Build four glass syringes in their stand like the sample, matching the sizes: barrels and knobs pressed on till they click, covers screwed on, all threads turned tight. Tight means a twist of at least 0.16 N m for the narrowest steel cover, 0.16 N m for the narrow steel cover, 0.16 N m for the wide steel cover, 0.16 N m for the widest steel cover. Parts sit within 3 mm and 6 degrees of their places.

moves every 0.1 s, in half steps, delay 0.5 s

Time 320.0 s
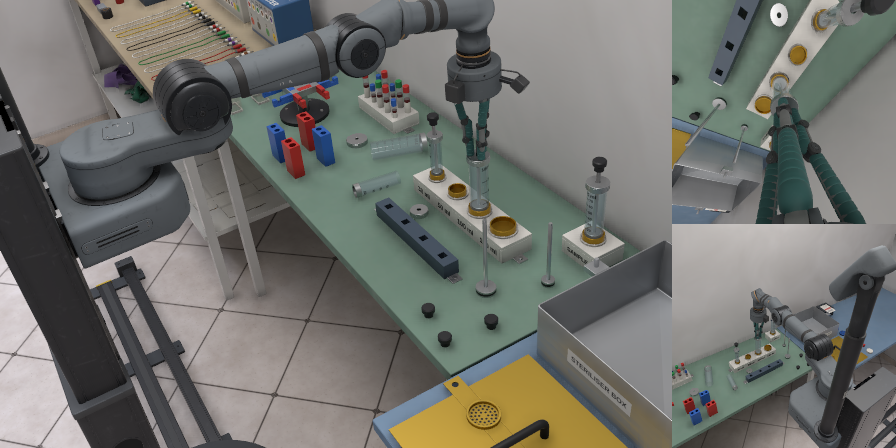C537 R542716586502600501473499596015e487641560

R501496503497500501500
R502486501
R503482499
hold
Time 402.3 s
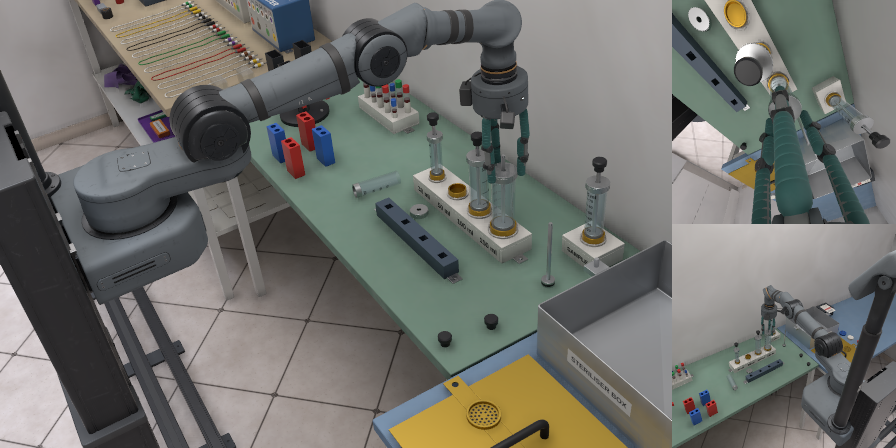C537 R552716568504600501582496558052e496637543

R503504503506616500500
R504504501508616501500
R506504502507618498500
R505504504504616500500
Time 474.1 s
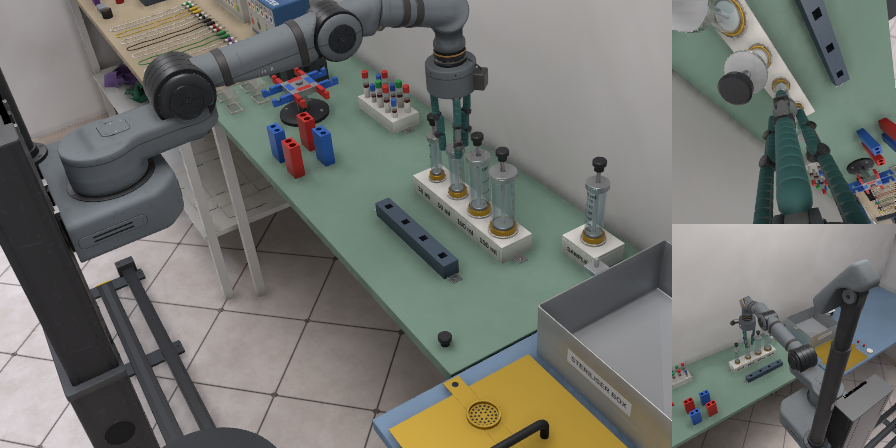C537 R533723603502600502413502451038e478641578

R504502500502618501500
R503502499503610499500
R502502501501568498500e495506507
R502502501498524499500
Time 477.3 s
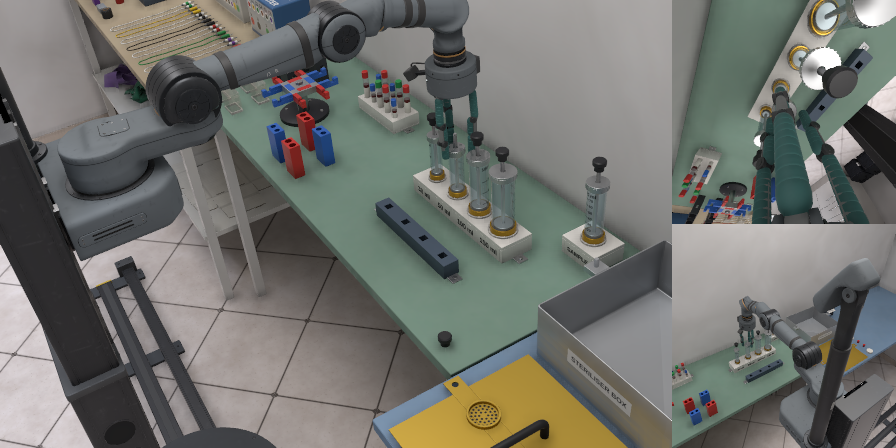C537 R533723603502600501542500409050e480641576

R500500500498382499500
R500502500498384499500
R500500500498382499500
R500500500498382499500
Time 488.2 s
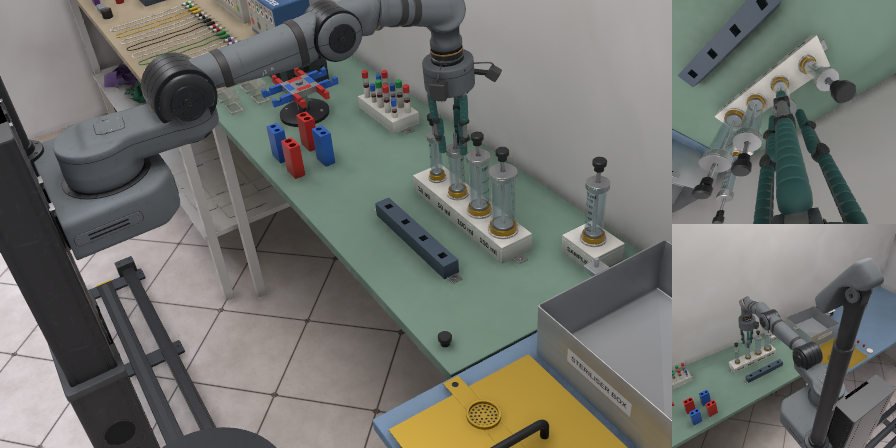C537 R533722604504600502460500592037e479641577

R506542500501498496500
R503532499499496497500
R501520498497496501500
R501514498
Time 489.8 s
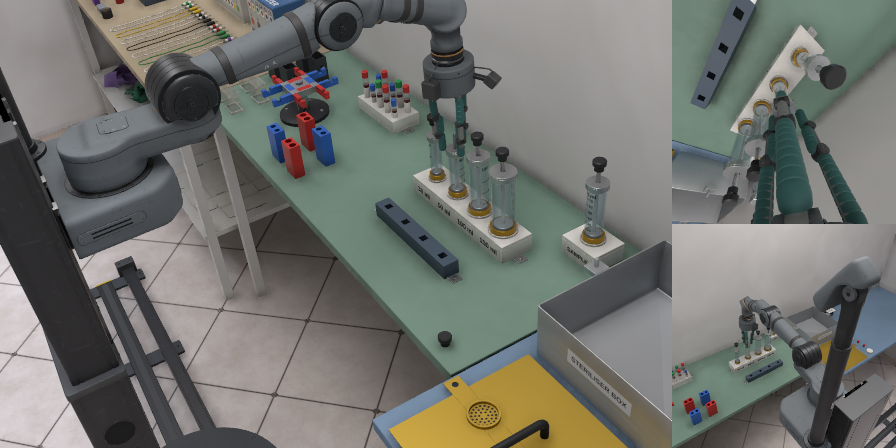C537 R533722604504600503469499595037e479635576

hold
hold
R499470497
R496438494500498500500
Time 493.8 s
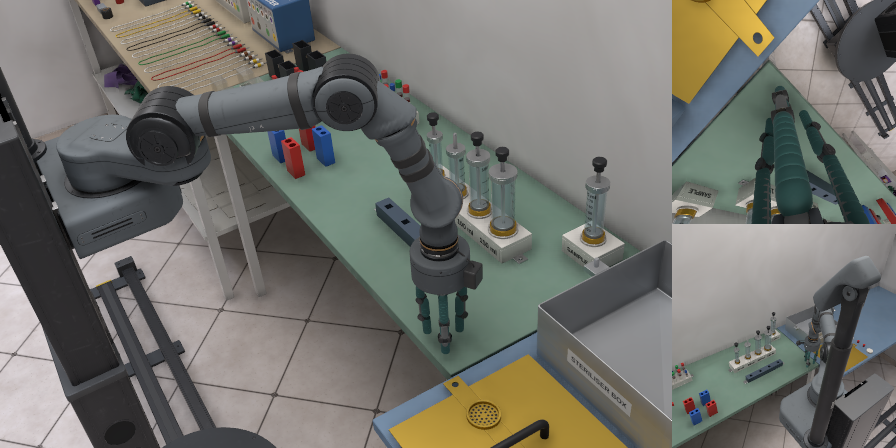C537 R515759502500600500412500453052e485634505

R500500500500500500460
R500500500500500500460
R500500500500500500464
hold
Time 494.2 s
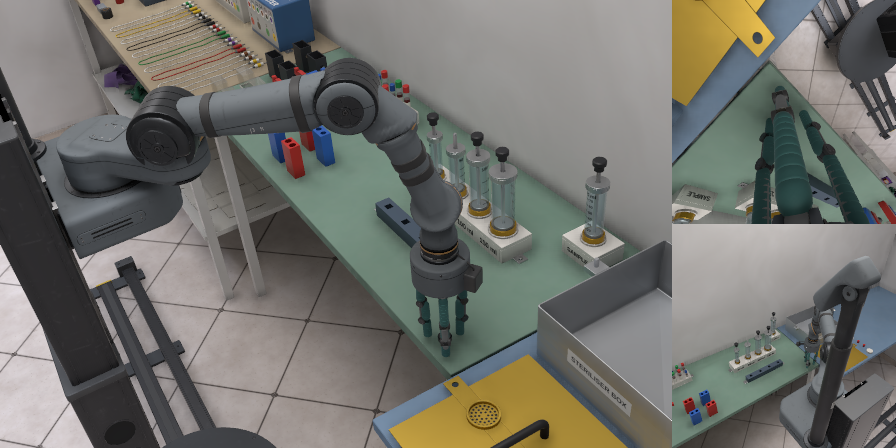C537 R515760502500600500412500453052e485635505

hold
hold
hold
hold
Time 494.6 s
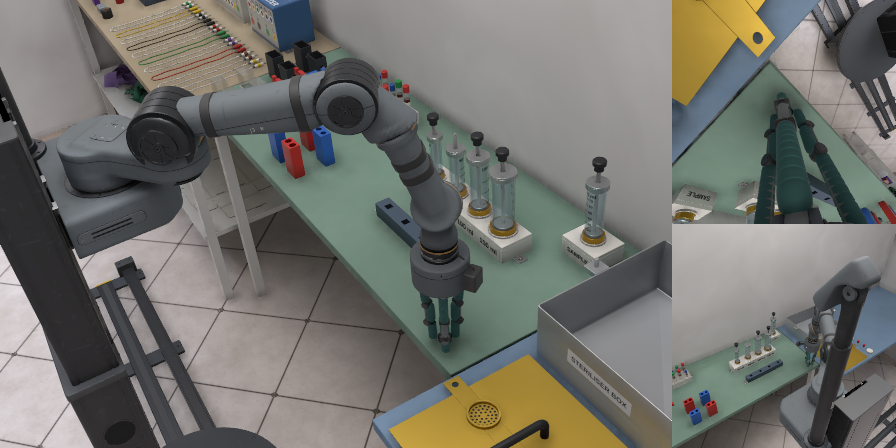C537 R515760502500600500412500453027e485635505

hold
hold
R498468510500492500500
R498438527500482500500
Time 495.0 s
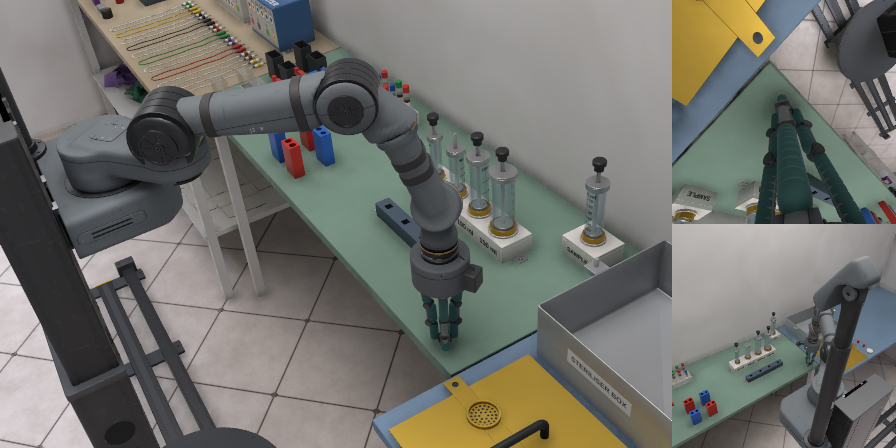C537 R515760502500600500412500453024e485635505

R498430561500466500500
R499434596500452500500
R505436614498444499500
R509436615497440501500
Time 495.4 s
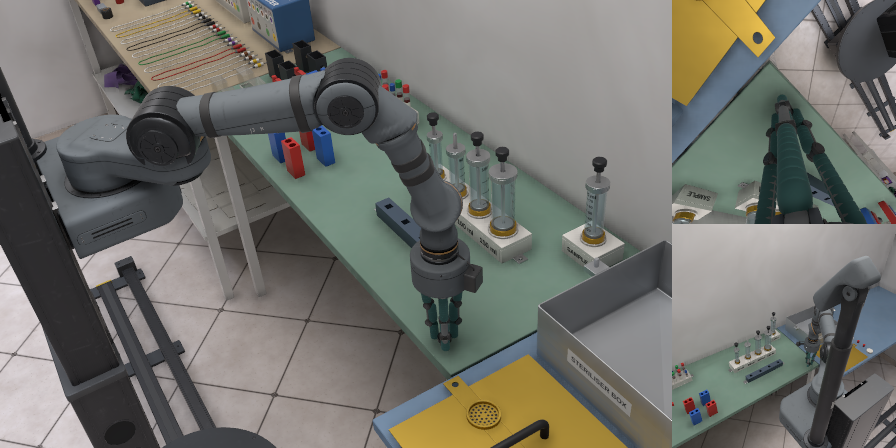C537 R514759503500600500412500453024e485635505

R512436612499442502500
R516436612500442500500e481470572
R521438611500442500500
R524436610500442500500
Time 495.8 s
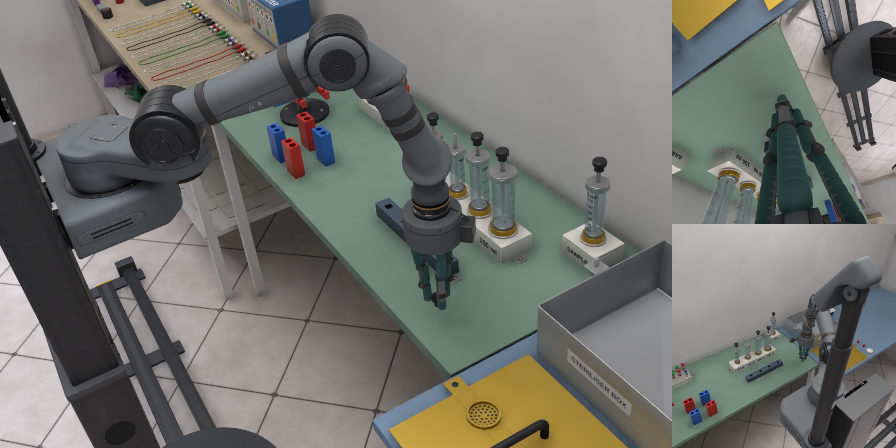C537 R514744518502600500429501430024e483621514

R525438613500442500500
R527440613500442500500
R531440613500442500500
R534442612498442499500
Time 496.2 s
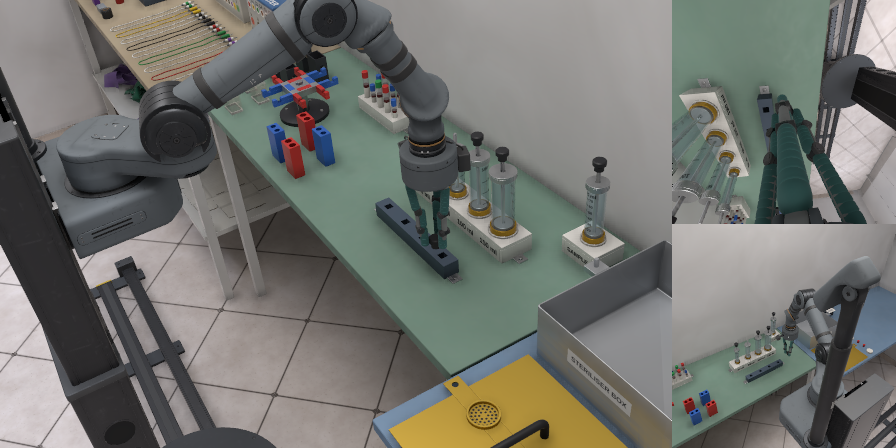C537 R516730543502600499466500406024e479612532

R538448611498442499500
R541454610498444499500
R542466602498448499500
R539482588499456497500
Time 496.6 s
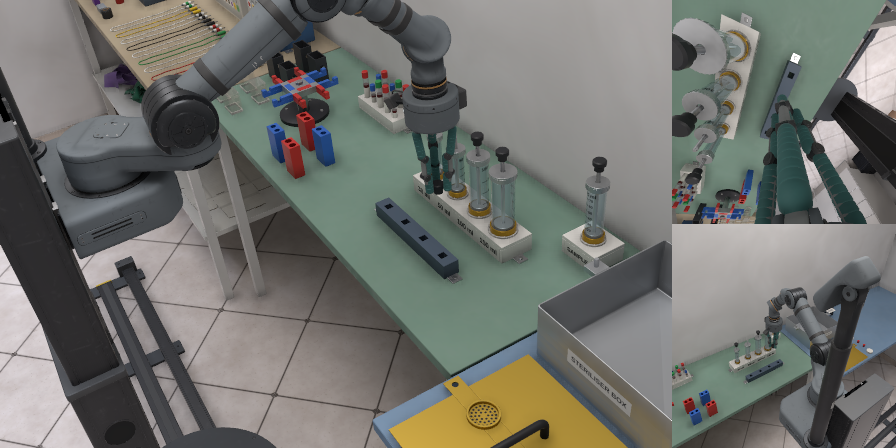C537 R521715571502600499515499401024e475609550

R530508561501468498500
R521530534501480498500
R513528511501490498500
hold
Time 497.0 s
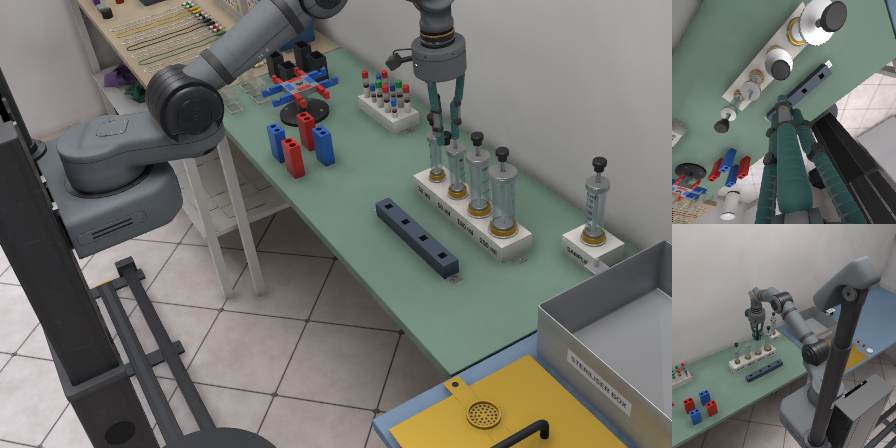C537 R527705592502600499550498414024e476614563

R503500499500500500500
R500500500
hold
hold
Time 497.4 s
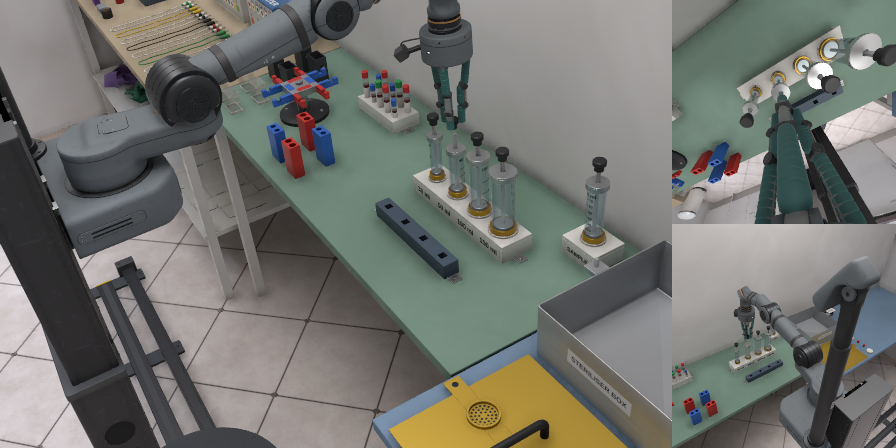C537 R532707604503600499568497426024e478629576

hold
R499498497
hold
hold
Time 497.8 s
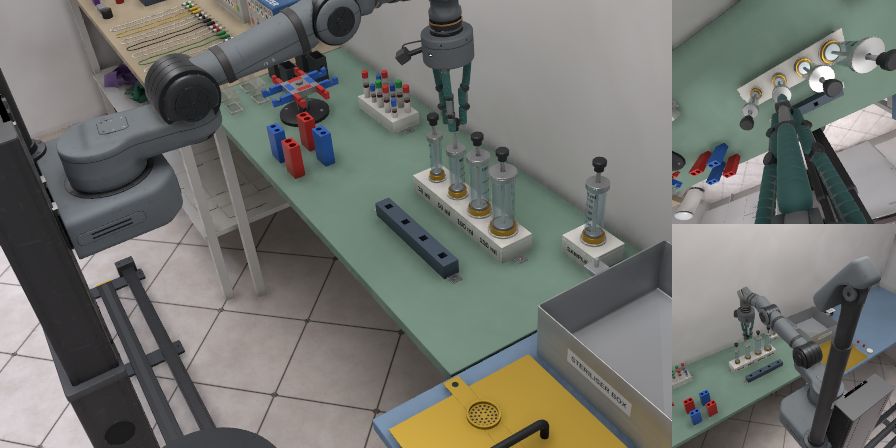C537 R532708604503600499568497427024e478632576

hold
R501506498
R500510500
R500512500
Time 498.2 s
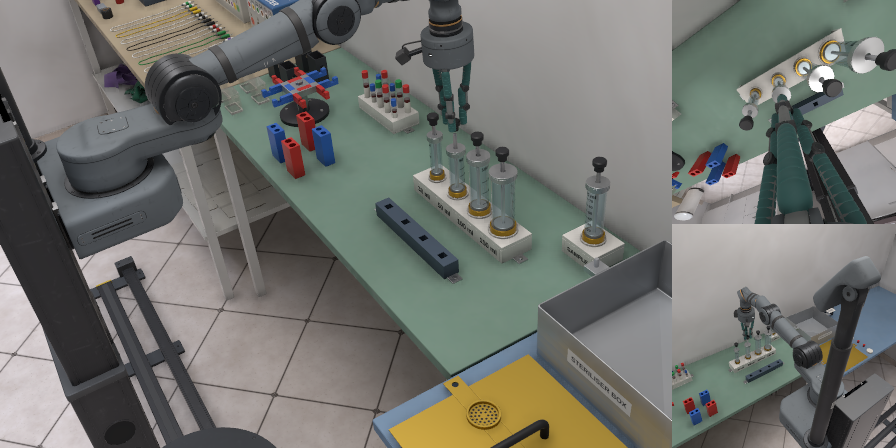C537 R532708604503600499568497427024e478632576

R501512503
R500514500
R500514500
R500508500
hold
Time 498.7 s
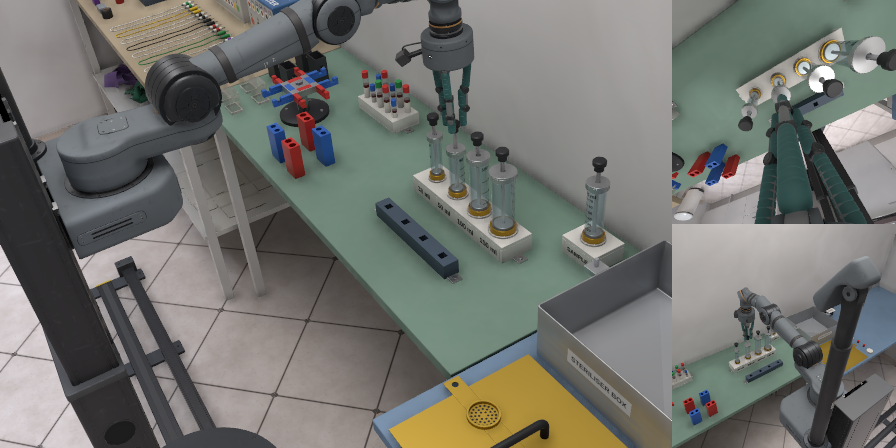C537 R532709604503600499568497427024e478632576

hold
R500500500
R500502500
R502510501
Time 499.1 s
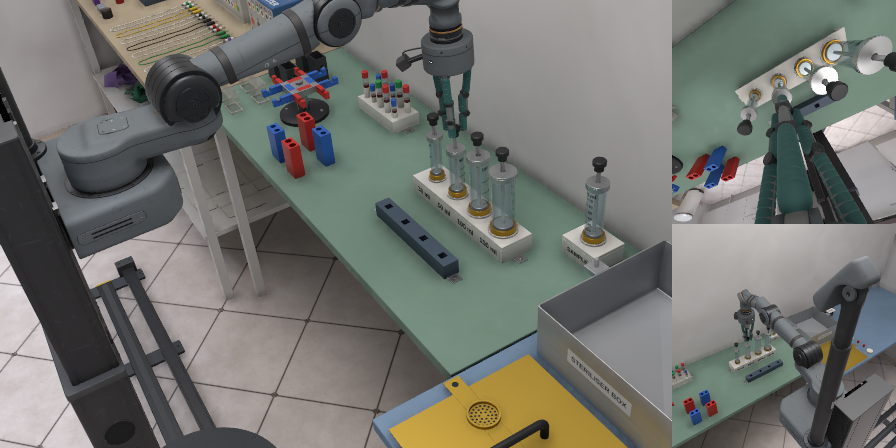C537 R532712604503600499568497427024e479633576

R502516501
R501522498
R503528499
R503532499
R503534499
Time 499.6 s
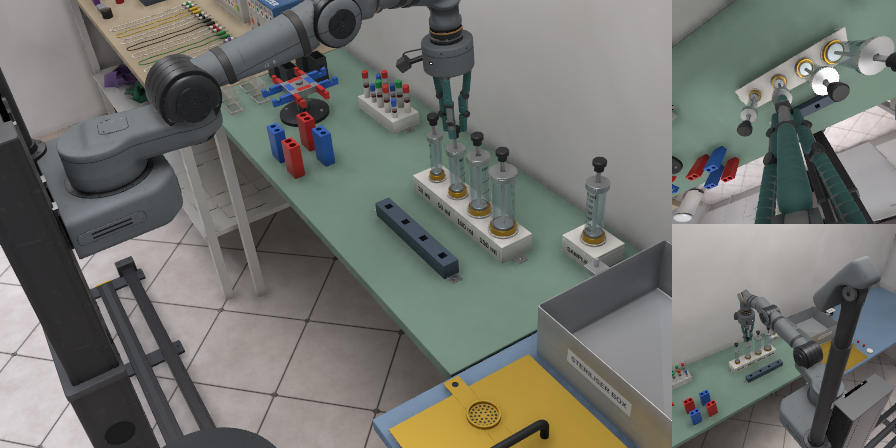C537 R532712604503600499568497427024e479633576

R503536499
hold
hold
hold
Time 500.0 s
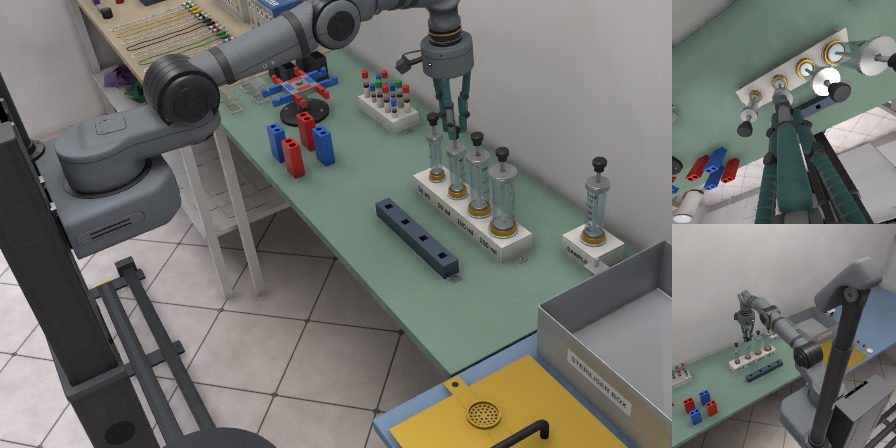C537 R532712604504600500568497427024e479634576

R501536498499500504515
hold
hold
hold
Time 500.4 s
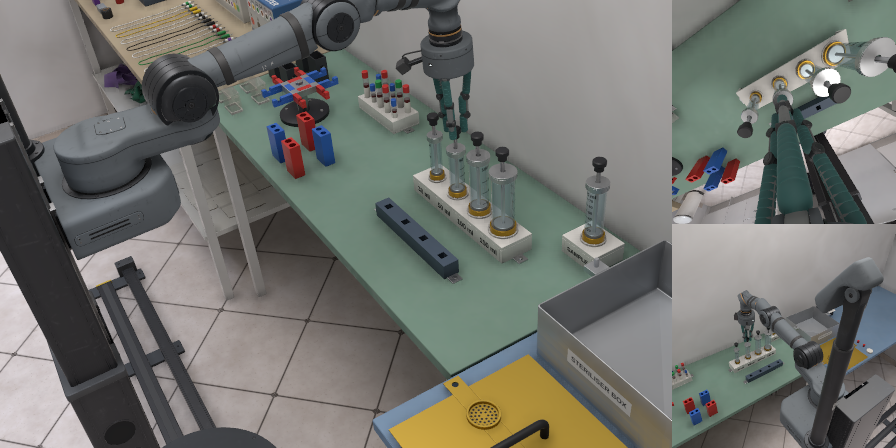C537 R533713604505600500568497427024e479635576

R496492499
hold
hold
hold
hold
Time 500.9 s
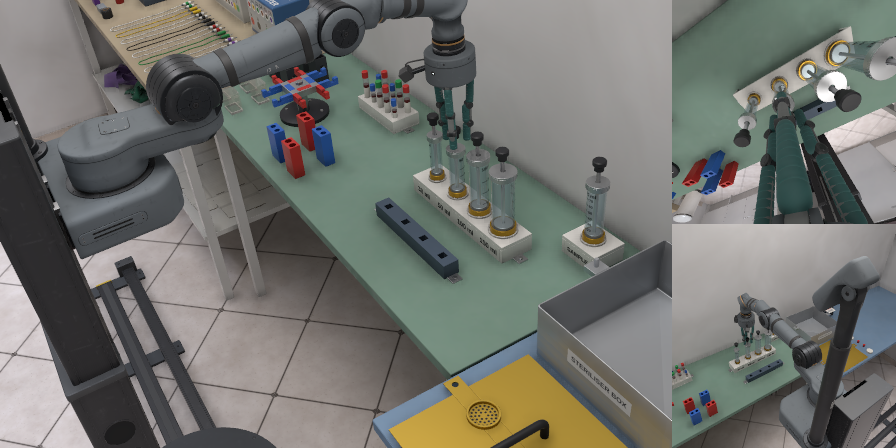C537 R533718604503600499568497427038e479638576

hold
hold
hold
R501502503
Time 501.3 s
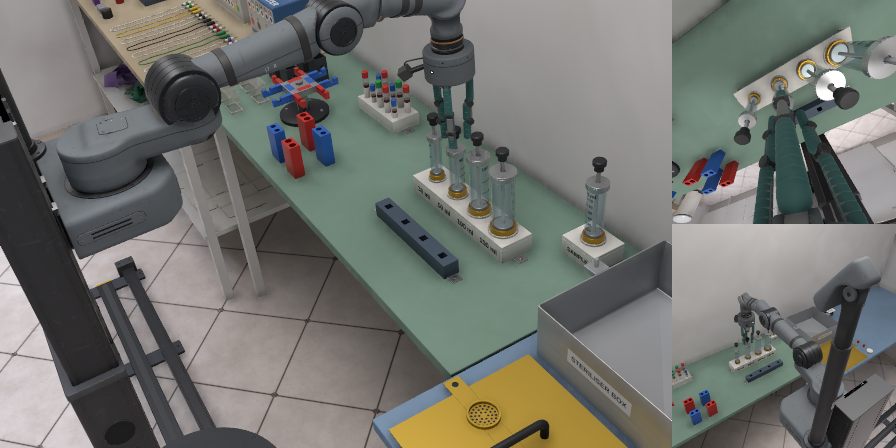C537 R533717604503600499568497427039e479637576

hold
hold
hold
R500476500
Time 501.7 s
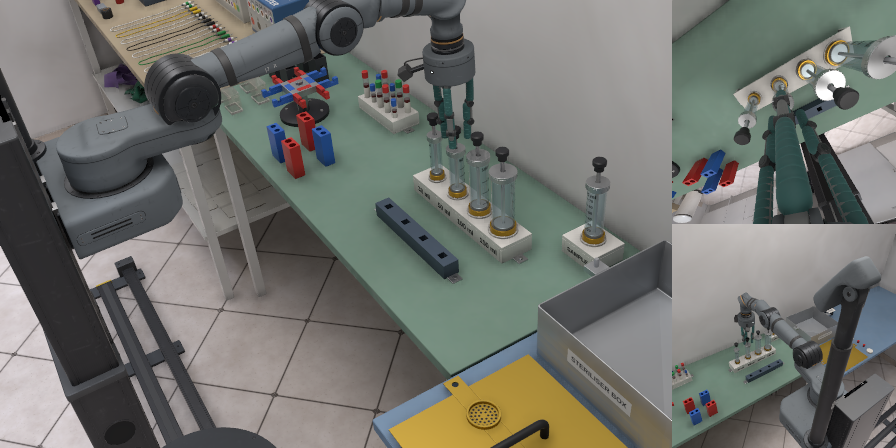C537 R533717604503600499568497427039e479637576

R497450501
R486432497
R474428490
R459440478
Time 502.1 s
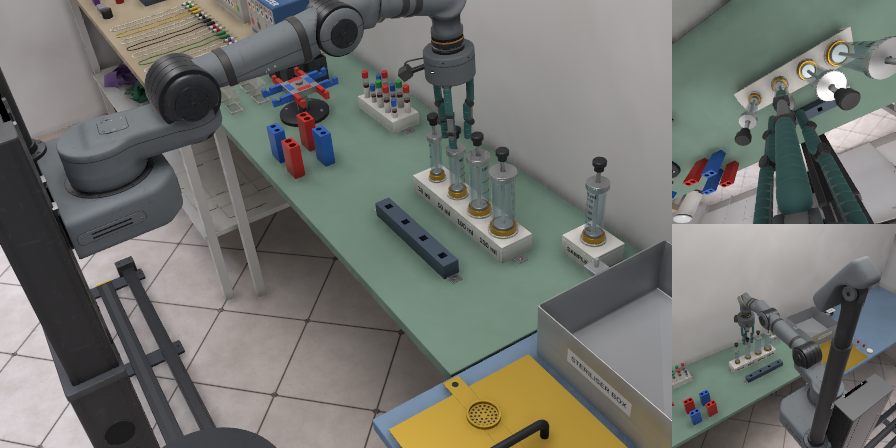C537 R533717604503600499568497427039e479638577

R445456470
R439468470
R440474472
R447482475
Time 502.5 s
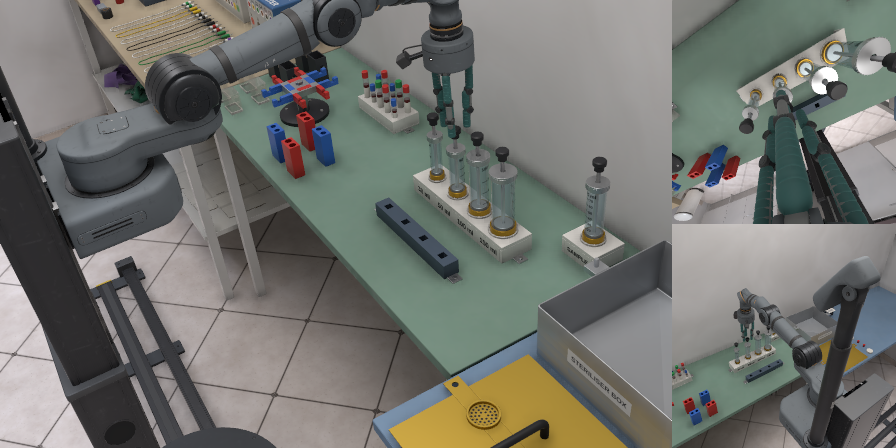C537 R531706604503600499568497427039e477625575

R457488479
R472494485
hold
hold
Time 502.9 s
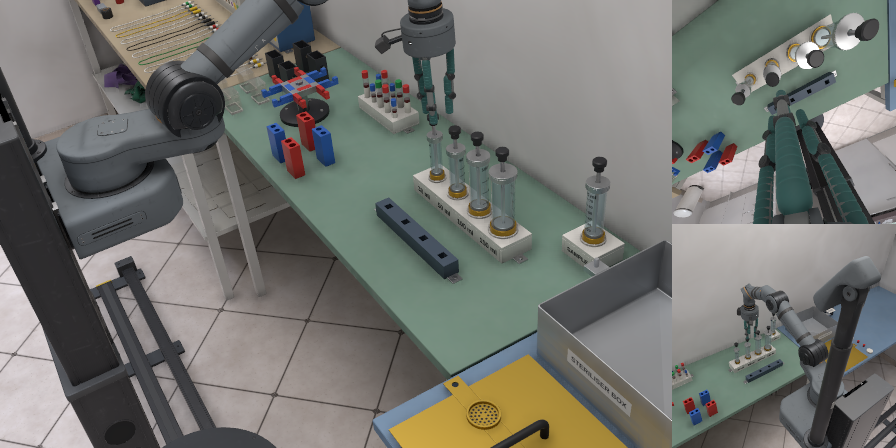C537 R522697598504600500568497427039e471608568

hold
R500500500
hold
hold
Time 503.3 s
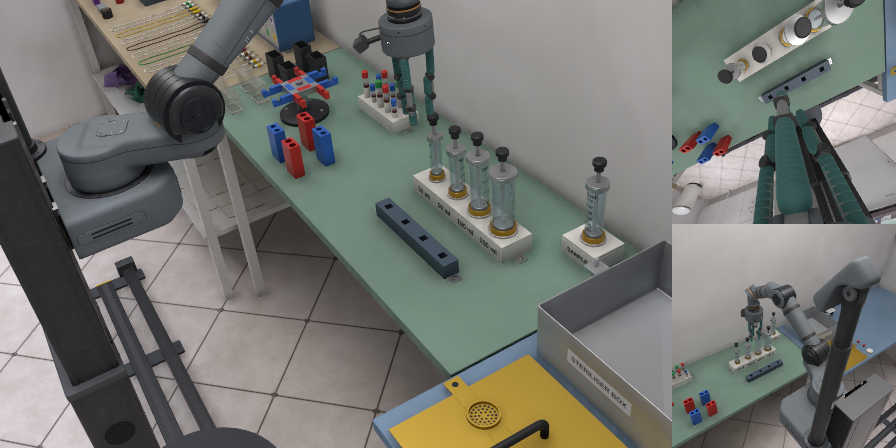C537 R513694594504600500568497427039e465599563

hold
hold
hold
hold
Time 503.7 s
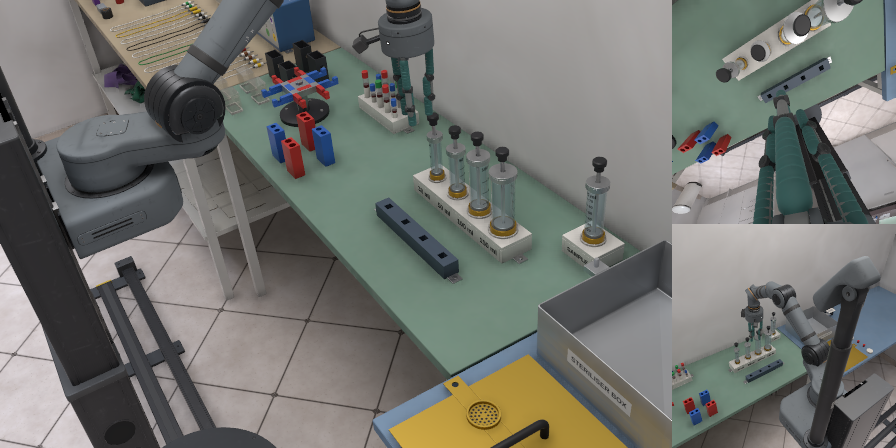C537 R513694594503600499568497427039e465599563

hold
hold
hold
hold
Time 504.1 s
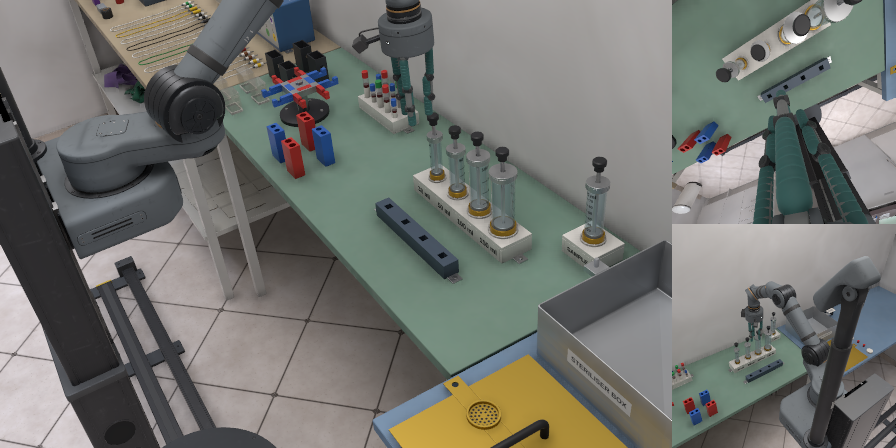C537 R513694594503600499568497427039e465599563

hold
hold
hold
hold
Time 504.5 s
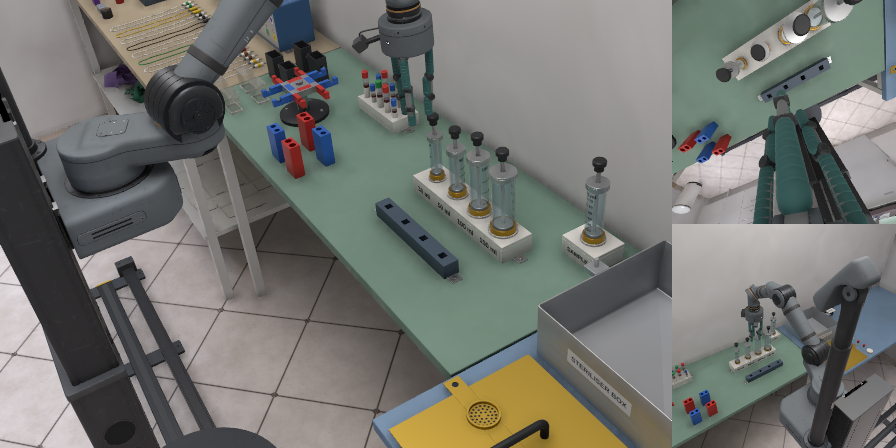C537 R513694594503600499568497427039e465599563

done
